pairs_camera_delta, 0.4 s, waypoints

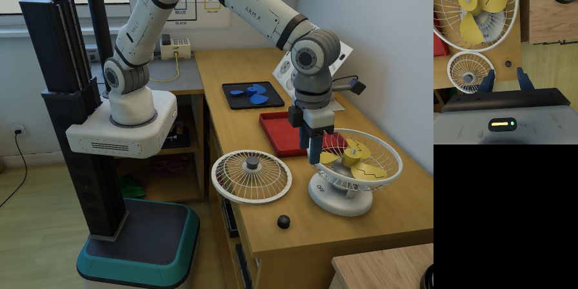R 207 14 684, 12 82 56, 14 55 -83, 49. Base. Camera 630, 2 -81 -58

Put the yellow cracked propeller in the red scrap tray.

position x=+115 y=-61 z=+62 rotation rx=-0.3 ry=+26.8 rz=+6.8 grip=+9 | base forward=+0 left=+0 turn_left=+0.0
